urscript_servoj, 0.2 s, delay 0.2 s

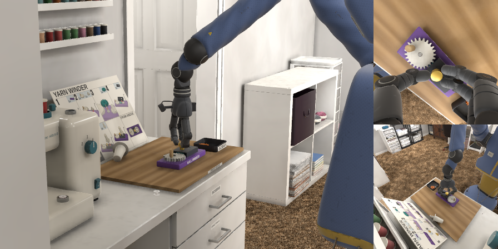R joints 138 0 -146 100 -29 39 -140, 771 25 853, 0 0 -100, 83 -55 0, 21, tips 0 -22 159, 15 21 160, -15 21 160. Torso joints 456. Camera -576 1587 1426, 63 -74 -23, -76 -65 0
servoj([2.4064, 0.0068, -2.5529, 1.7498, -0.5081, 0.6773, -2.4355])
rq_move(220)
set_thumb([0.000, -0.022, 0.159])
set_index([0.015, 0.021, 0.160])
set_middle([-0.015, 0.021, 0.160])
set_torso([0.456])

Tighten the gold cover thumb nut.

servoj([2.4071, 0.0014, -2.5666, 1.7506, -0.4877, 0.6770, -2.8040])
rq_move(250)
set_thumb([0.000, -0.018, 0.156])
set_index([0.015, 0.016, 0.158])
set_middle([-0.015, 0.017, 0.159])
